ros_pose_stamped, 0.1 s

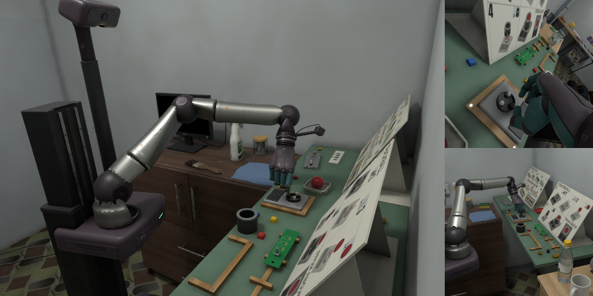R 581 153 49, 0 0 -100, -4 -100 0, 9, tips 17 29 106, 18 64 108, 6 43 74, -10 40 66, -21 39 59. Base. Camera 630 -694 501, -27 90 -34, 96 27 -6
pose: {position: {x: 0.5813, y: 0.1531, z: 0.0490}, orientation: {x: -1.000, y: 0.018, z: -0.001, w: 0.000}}
gripper: {position: 0.0094}
thumb: {thumb_x: 0.0171, thumb_y: 0.0293, thumb_z: 0.1062}
index: {index_x: 0.0178, index_y: 0.0640, index_z: 0.1078}
middle: {middle_x: 0.0064, middle_y: 0.0434, middle_z: 0.0742}
ring: {ring_x: -0.0096, ring_y: 0.0401, ring_z: 0.0662}
little: {little_x: -0.0211, little_y: 0.0389, little_z: 0.0592}
base: {forward: 0.0000, left: 0.0000, turn_left: 0.000}

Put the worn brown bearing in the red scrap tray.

pose: {position: {x: 0.5809, y: 0.1544, z: 0.0291}, orientation: {x: -1.000, y: 0.018, z: -0.001, w: 0.000}}
gripper: {position: 0.0092}
thumb: {thumb_x: 0.0169, thumb_y: 0.0292, thumb_z: 0.1060}
index: {index_x: 0.0178, index_y: 0.0641, index_z: 0.1081}
middle: {middle_x: 0.0063, middle_y: 0.0435, middle_z: 0.0744}
ring: {ring_x: -0.0096, ring_y: 0.0407, ring_z: 0.0659}
little: {little_x: -0.0210, little_y: 0.0390, little_z: 0.0585}
